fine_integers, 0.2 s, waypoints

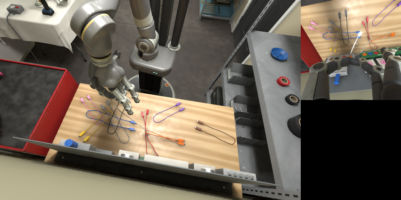R 536 5 1148, 17 3 -98, 6 100 4, 0, tips 0 -12 158, 30 95 176, 0 5 161, -30 94 176. Base. Camera 760 216 1666, -45 -11 -89, -30 95 3
53555,451,114776,1006,29671,516,0,0,-1204,15841,3034,9460,17644,0,518,16123,-3034,9431,17634,0,0,0

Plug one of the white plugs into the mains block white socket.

54660,-4986,110050,3393,29433,236,0,0,950,14140,3034,9504,17585,0,-2942,13018,-3034,9466,17622,14,0,3
